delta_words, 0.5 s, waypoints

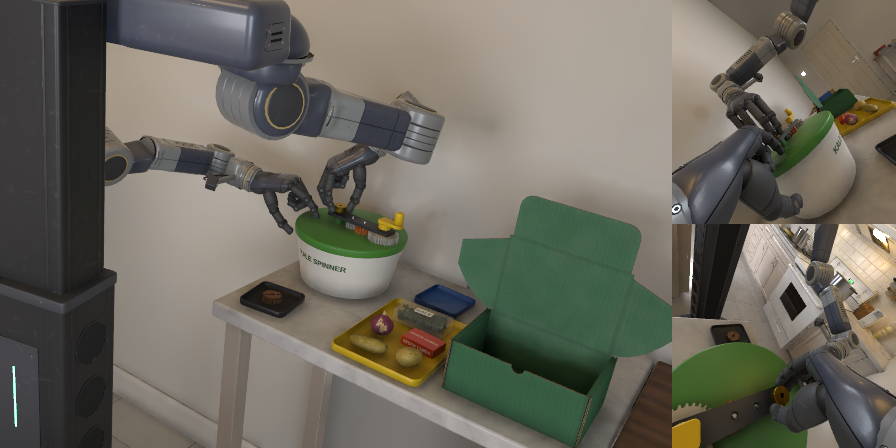R 77 537 1464, 0 100 1, -99 0 -13, 22, tips 16 28 125, 24 64 126, 6 65 126, -10 40 66, -22 39 59. L -1 592 1487, 62 75 -24, -69 67 28, 40, tips 15 -10 124, 15 -85 125, 6 -44 74, -10 -40 66, -21 -39 59. Base. Camera 1518, 5 37 93, 99 -12 0

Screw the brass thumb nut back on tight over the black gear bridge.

R right 2 tipnear 1 close 17t500515495i499492497m500492497r500500495l501501496 L left 1 down 9 near 1 tipleft 1 close 15t500500500i501515499m500500499r500500500l500500499 B500500500
